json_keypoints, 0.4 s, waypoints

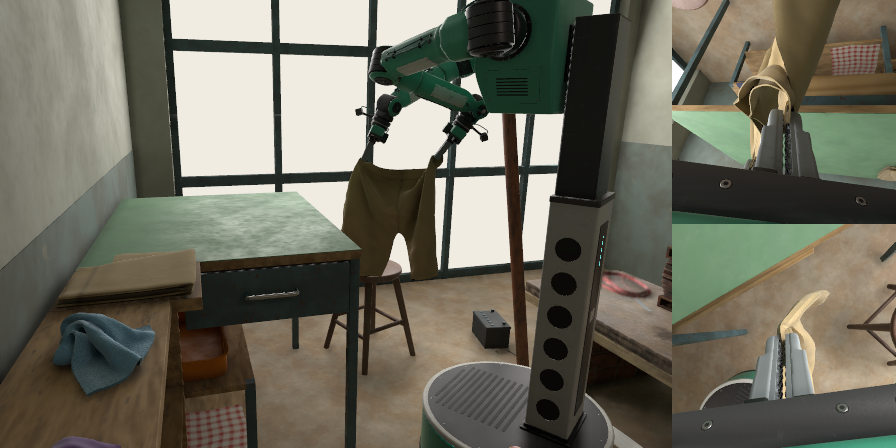R 632 -23 1016, 27 32 -91, 61 -78 -10, 4. L 393 -135 1033, 51 26 -82, -53 85 -6, 3. Base. Camera -439 1445 1225, 61 -75 -25, -77 -64 1
{"right": {"points": [599.8, -61.5, 1124.4, 625.0, -13.3, 1016.8, 639.7, -32.1, 1014.5]}, "left": {"points": [331.4, -165.9, 1131.2, 386.7, -125.3, 1032.0, 399.0, -145.3, 1033.5]}, "base": [0.0, 0.0, 0.000]}

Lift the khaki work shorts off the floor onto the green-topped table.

{"right": {"points": [617.9, -60.6, 1219.9, 646.0, -9.0, 1114.5, 660.3, -29.9, 1111.2]}, "left": {"points": [341.1, -31.5, 1227.0, 399.2, -6.4, 1124.6, 407.8, -24.3, 1127.1]}, "base": [0.0, -0.1, 0.000]}
